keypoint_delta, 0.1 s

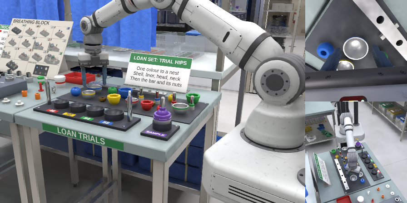R -228 311 1143, 0 100 0, 92 0 38, 69. Camera 359, 1 32 95, 100 -2 0

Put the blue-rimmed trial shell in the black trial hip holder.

R499508499
